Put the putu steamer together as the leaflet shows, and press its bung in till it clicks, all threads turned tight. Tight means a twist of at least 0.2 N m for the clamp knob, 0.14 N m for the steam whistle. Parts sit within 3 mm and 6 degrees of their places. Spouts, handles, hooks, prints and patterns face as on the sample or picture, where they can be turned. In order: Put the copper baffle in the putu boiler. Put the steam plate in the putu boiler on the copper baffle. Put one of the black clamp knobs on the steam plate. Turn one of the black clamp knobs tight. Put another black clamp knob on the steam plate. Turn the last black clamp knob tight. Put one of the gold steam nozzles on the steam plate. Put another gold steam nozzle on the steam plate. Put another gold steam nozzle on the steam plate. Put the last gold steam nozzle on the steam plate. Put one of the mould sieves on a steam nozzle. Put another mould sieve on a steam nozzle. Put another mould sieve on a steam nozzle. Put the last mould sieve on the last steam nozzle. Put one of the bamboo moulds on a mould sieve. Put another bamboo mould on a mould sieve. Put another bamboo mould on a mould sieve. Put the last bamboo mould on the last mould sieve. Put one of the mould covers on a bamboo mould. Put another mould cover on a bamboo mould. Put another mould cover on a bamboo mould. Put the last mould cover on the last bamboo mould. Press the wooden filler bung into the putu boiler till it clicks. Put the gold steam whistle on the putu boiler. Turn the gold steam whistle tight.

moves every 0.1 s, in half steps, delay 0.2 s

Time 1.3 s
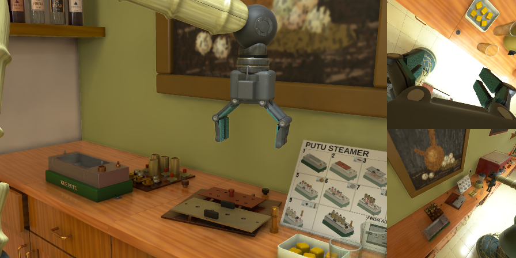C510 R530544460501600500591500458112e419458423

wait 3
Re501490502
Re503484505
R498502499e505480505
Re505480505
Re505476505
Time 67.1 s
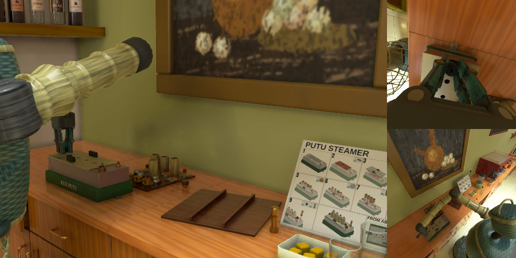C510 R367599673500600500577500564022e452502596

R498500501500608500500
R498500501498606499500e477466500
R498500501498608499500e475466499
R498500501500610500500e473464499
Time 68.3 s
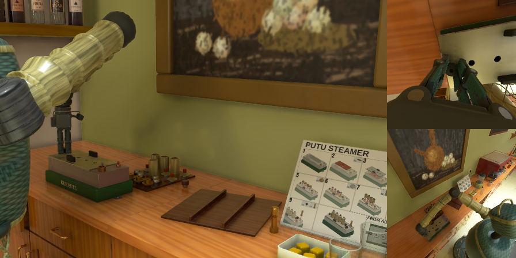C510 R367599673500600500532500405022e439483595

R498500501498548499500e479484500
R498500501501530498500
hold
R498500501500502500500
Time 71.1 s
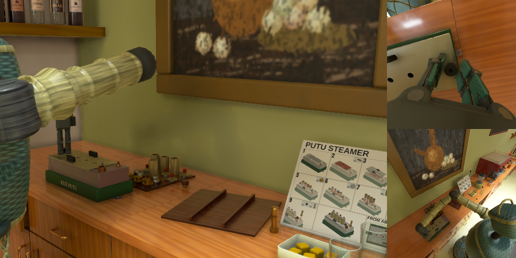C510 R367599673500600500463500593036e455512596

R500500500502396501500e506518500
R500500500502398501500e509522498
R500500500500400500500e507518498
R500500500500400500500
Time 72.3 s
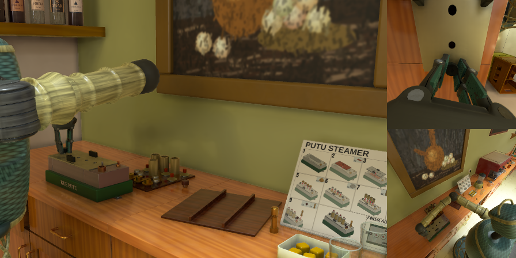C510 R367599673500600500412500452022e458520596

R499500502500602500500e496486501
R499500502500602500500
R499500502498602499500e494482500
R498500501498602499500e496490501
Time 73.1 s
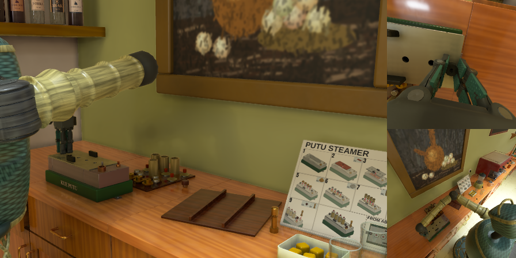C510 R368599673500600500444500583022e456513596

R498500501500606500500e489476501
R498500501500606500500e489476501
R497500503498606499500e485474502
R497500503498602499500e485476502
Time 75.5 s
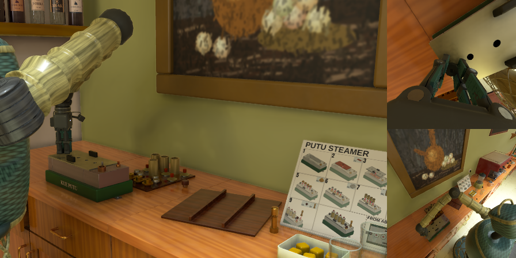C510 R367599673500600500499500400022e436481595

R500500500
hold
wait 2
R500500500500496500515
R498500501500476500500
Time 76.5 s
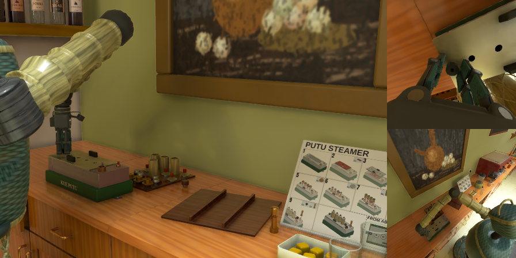C510 R367599673500600500522500402037e437482595

R500500500502396501500
R500500500502394501500e529538502
R500500500500394500500
R500500500500396500500e522538502
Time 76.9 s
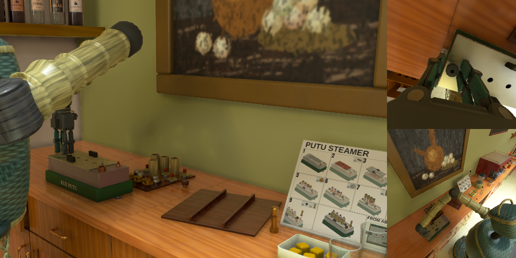C510 R367599673500600500584500446037e444491596

R500500500502396501500
R501500498502396501500e518534501
R501500498500396500500e516536502
R500500500500396500500e514534502
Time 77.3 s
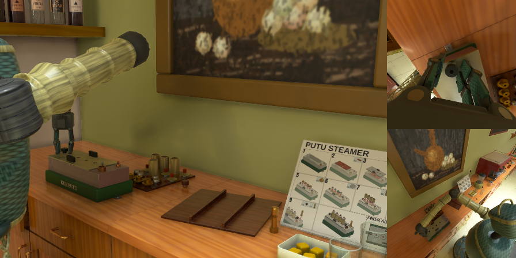C510 R367599673500600500597500523037e449499596

R499500502502394501500e512528501
R498500499502396501500e510530503
R501500498500396500500
R501502498500396500500e508522500
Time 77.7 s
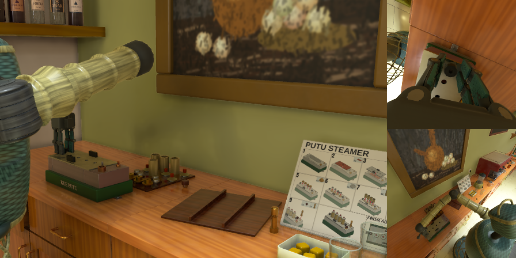C510 R367599673500600500552500586037e453506596

R499500502502396501500e508528502
R500500500502396501500
R500500500500398500500e506520500
R500498500500398500500e506520500
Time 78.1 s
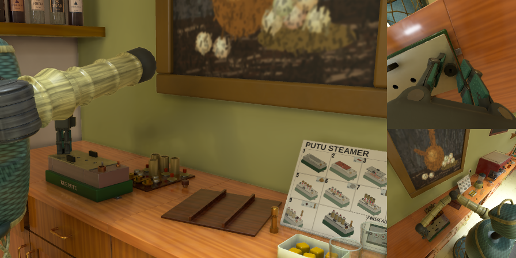C510 R367599673500600500476500597037e455511596

R500500500500400500500e506520500
R500500500502402501500e506518500
R500500500502400501500e504518501
R499500498500400500500e504516499
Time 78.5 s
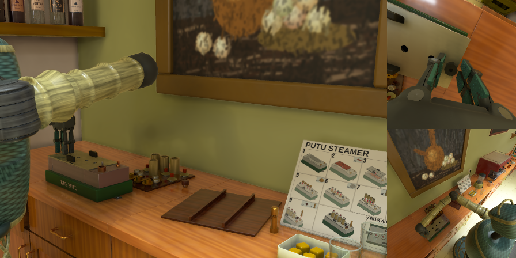C510 R367599673500600500415500553037e456515596

R498500499500400500500
R500500500500400500500e504516499
R500500500500410500500
R500500500500428500500e505510497
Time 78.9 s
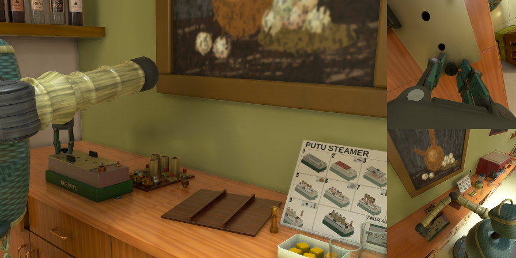C510 R367599673500600500402500481037e457518596

R500498500502466501481
R498500499500514500500
R500500500500556500500e498494501
R499500502500584500500
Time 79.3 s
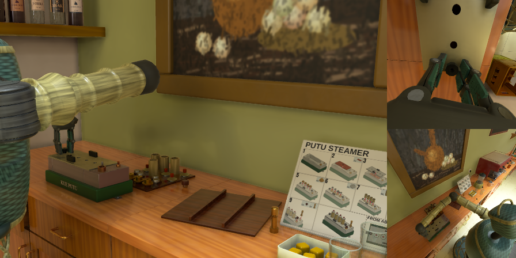C510 R367599673500600500418500443033e458521596

R499500502500598500500e498488499
R499500502500600500500
R499500502500600500500e496488501
R498500501500602500500
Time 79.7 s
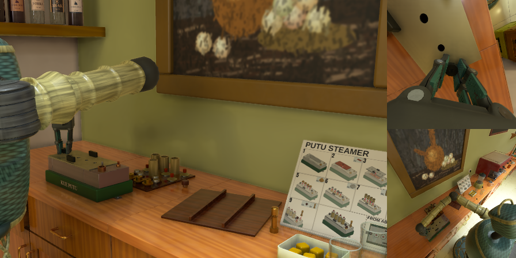C510 R367599673500600500400500504022e457519596

R498500501498602499500e494482500
R498500501498604499500e493488502
R498500501500606500500
R498500501500606500500e491480502
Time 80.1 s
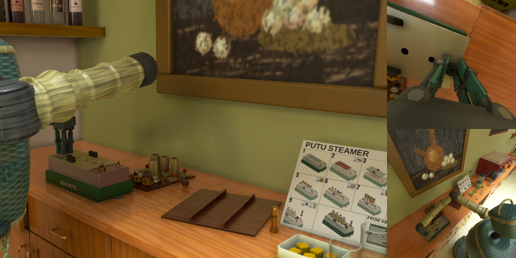C510 R367599673500600500430500572022e456515596

R498500501498606499500e491484502
R498500501498606499500e492478500
R498500501500606500500e489476501
R497500503500606500500e489478501
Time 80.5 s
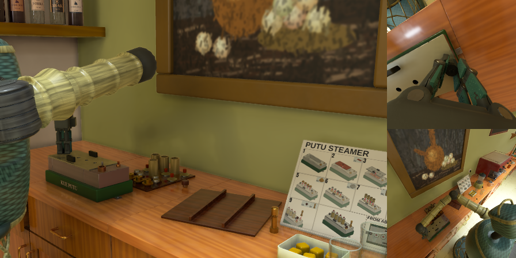C510 R367599673500600500502500600022e455511596

R497500503498606499500
R497500503498606499500e482474503
R497500503498606499500
R497500503500606500500e484468500
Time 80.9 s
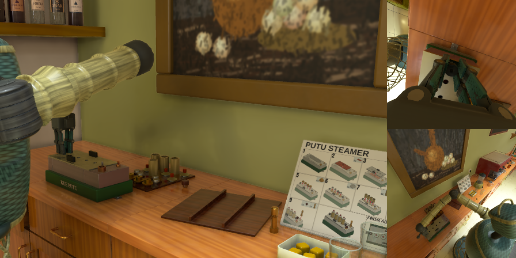C510 R367599673500600500573500569022e453505596

R497500503501606498500e481470501
R497500503501606498500
R497500503500606500500e477464500
R497500503498606499500e477468500
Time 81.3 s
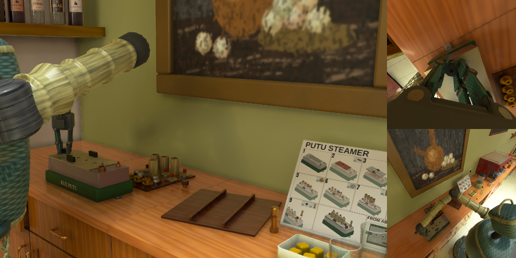C510 R367599673500600500600500497022e450499596

R497500503498606499500e473466501
R497500503499606498500e469462500
R498500501499610498500e467460499
R498500501499606498500
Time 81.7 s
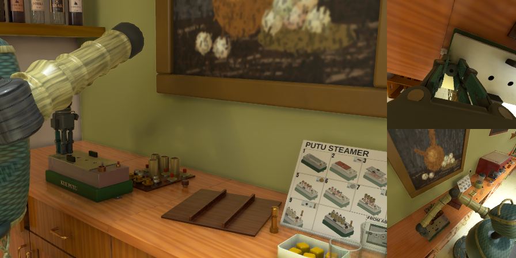C510 R367599673500600500568500427022e445492596

R498500501500586500500e467466499
R498500501500560500500
R498500501500532500500
hold
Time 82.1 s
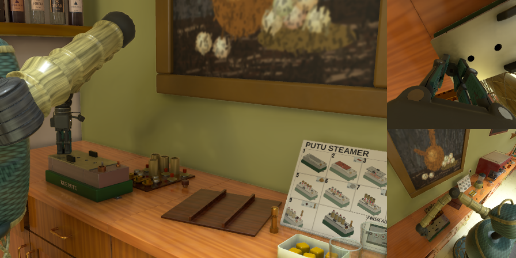C510 R367599673500600500505500400022e439484595

R498500501500502500500
hold
R500500500
hold
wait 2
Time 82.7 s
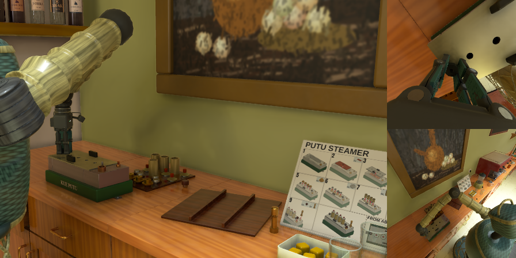C510 R367599673500600500497500400022e437482595

R498500501500478500515
R498500501500450500500e515522504
R498500501500422500500e528536504
R499500502500402500500
R502502501500396500500e532542503
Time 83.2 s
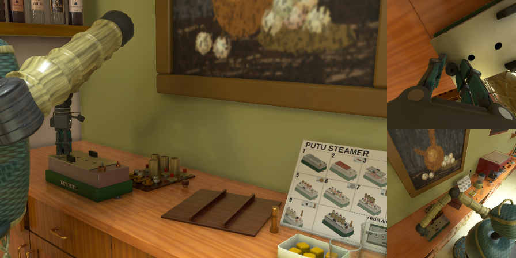C510 R367600673500600500515500401037e438484595

R500502500500394500500e532544503
R500500500502396501500e529540502
R500500500502396501500
R500502500500396500500e522540502
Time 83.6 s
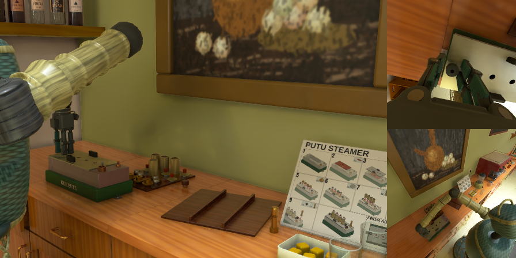C510 R367599673500600500579500439037e445492596

R498500499500396500500
R500500500499396502500e516530500
R500500500500394500500e516534500
R500500500502394501500
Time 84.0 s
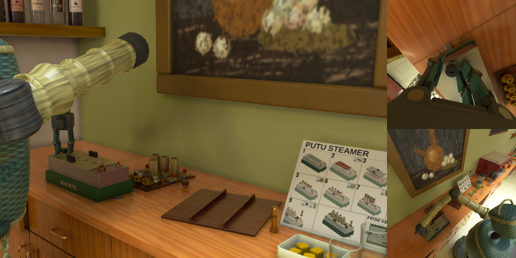C510 R367599673500600500599500513037e450500596

R500500500502396501500e515528500
R498500499500396500500
R500502500500396500500e510528501
R500500500500396500500e510532501
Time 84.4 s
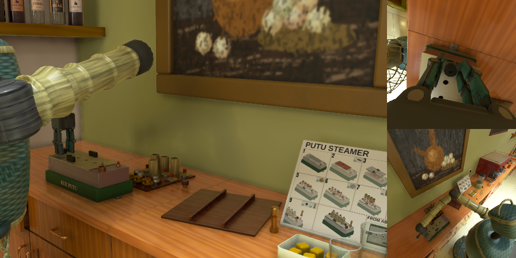C510 R367599673500600500561500580037e453506596

R500500500502394501500
R500500500502394501500e506516500
R498500499500396500500e509520498
R500500500500396500500e506526502
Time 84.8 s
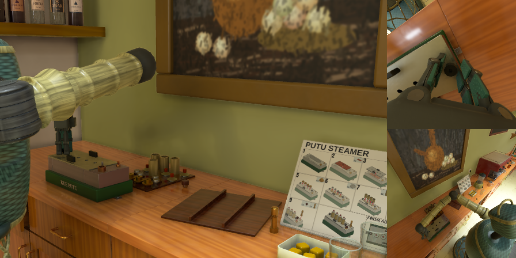C510 R367600673500600500496500600037e455512596

R500500500500396500500
R500500500500396500500e507516498
R500500500500398500500e507518498
R500500500499400502500e507516498
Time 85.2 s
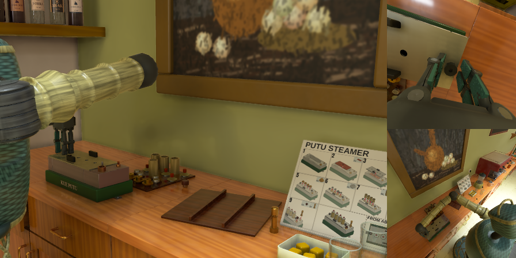C510 R367600673500600500420500560037e456516596

R500500500501400502500e507514498
R500500500502400501500e507516498
R499500498500414500500
R498500499500432500481e499510502
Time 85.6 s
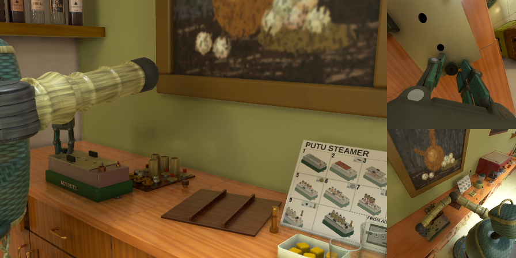C510 R367599673500600500401500487037e457519596

R500500500500474500500
R500500500500522500500
R500500500500562500500e495492503
R500500500501588498500e498490499
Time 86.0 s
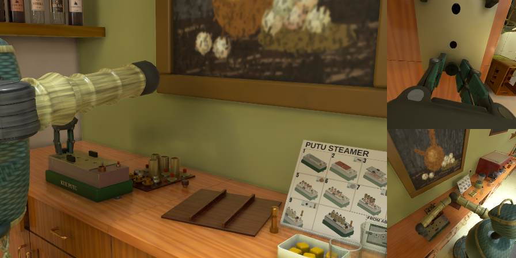C510 R367599673500600500417500444025e458521596

R500500500501600498500
R500500500498602499493e496486501
R498500499498602499504e496488501
R498500499498602499500e496490501
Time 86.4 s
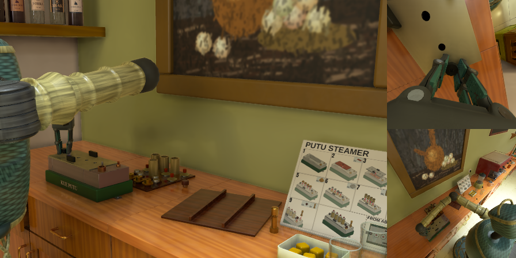C510 R367600673500600500400500500024e457519596

R498500499498588499500
R498500499498562499500
R498500499498542499500e498494499
R498500499500536500500
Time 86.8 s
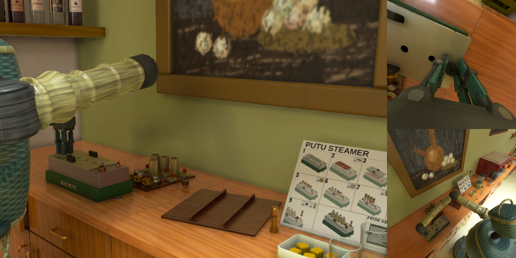C510 R368600673500600500425500566024e457516596

R496500501500534500500
R496500501499534502500e498498501
R496500501499540502500
R496500501498564501500e496492501
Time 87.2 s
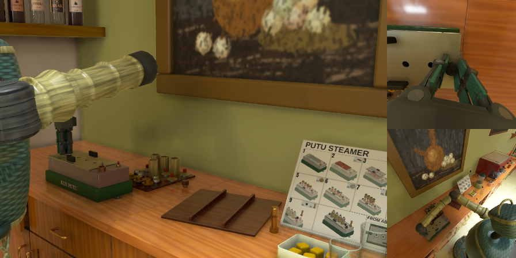C510 R368600673500600500448500585024e456514596

R496500501498584501500e496490501
R496502501499572502500
R496502501499548502500e496492501
R495502503500536500500e498498499
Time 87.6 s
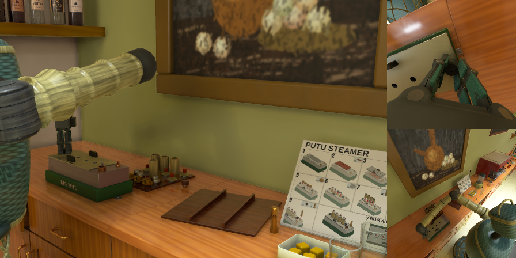C510 R368600673500600500491500600024e455511596

R495502503499534502500
R495502503499534502500
R495502503499534502500e498498501
R495502503499534502500
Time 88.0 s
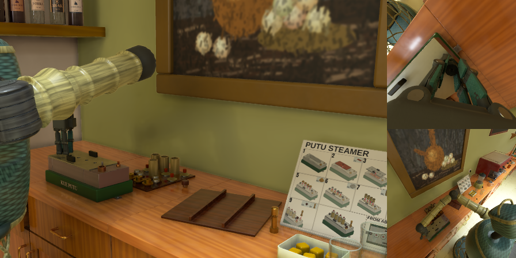C510 R368600673500600500523499597024e454509596

R495502503499534502500
R495502503499534502500e498500501
R495502503499536502500
R495502503499536502500
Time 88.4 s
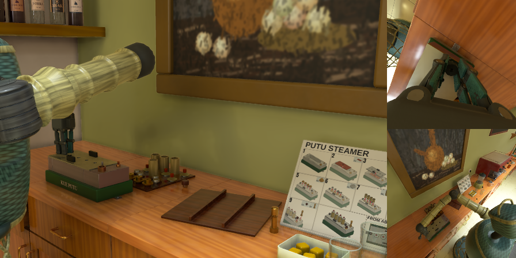C510 R368600672501600500544499590024e454507596

R495502503499534502500
R495502503499534502500e498500501
R497502503499534502500
R497502503500534500500
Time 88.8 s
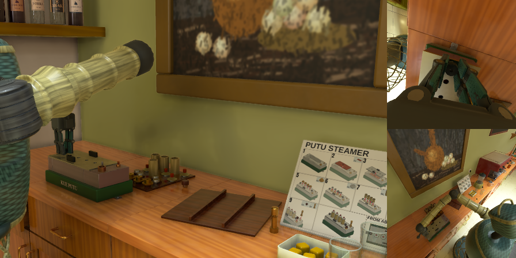C510 R368600672501600500569499573023e453505596

R497502503500534500500e493494502
R497502503499534502500
R497502503499534502500
R497502503500540500500e493494502
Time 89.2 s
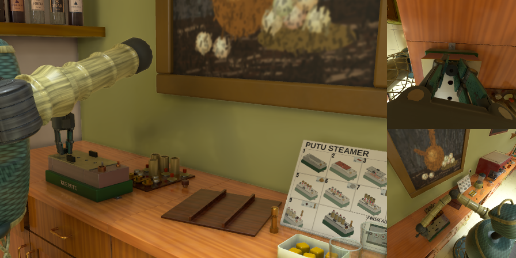C510 R368600672501600500583499555023e452504596

R497502503500554500500
R497502503500562500500e489484501
R498502501498566499500
R498502501500558500500e489486501
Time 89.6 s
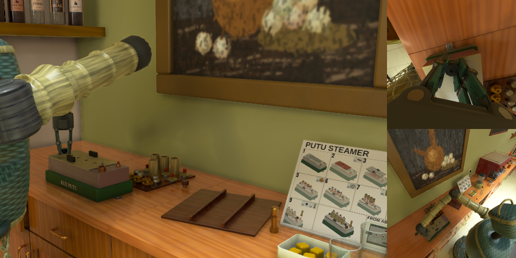C510 R367600673500600500597500522022e451501596

R498502501500542500500
R498502501500528500500
R498502501500522500500
R498502501500522500500
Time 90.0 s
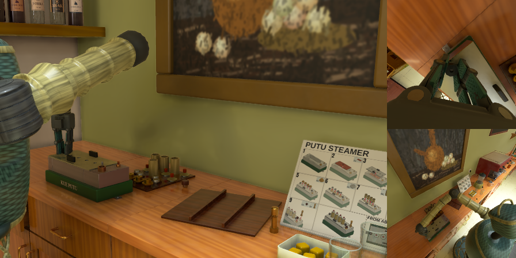C510 R367600673500600500598500481022e449498596

R498502501500522500500e498500501
R498502501498530499500
R498502501498548499500
R498502501500560500500e485480500
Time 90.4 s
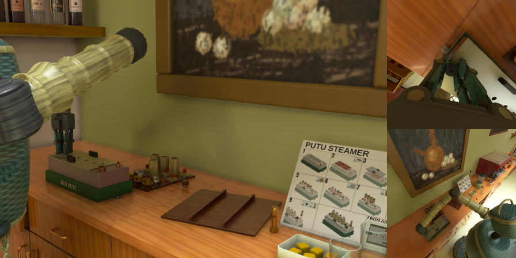C510 R367600673500600501593500464022e448496596

R498502501500566500500
R498502501499558502500e485482500
R498502501499540502500
R498502501500528500500
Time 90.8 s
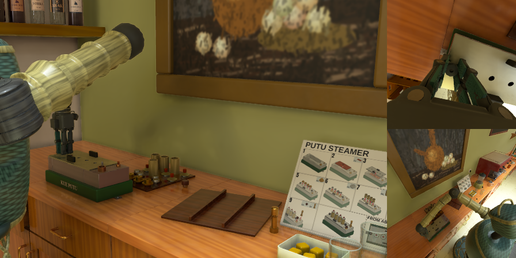C510 R367600673501600500570500429022e445491596

R498502501500524500500e495500503
R498502501499522502500
R498502501499520502500
R498504501500530500500
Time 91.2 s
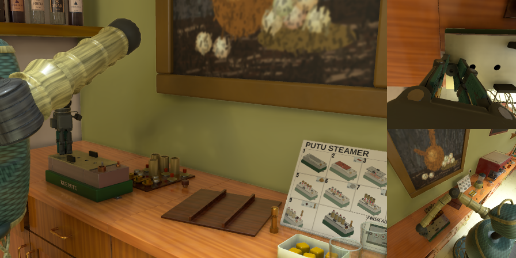C510 R367600673500600500552500415022e443489595

R500500500500494500500e502504501
hold
hold
hold
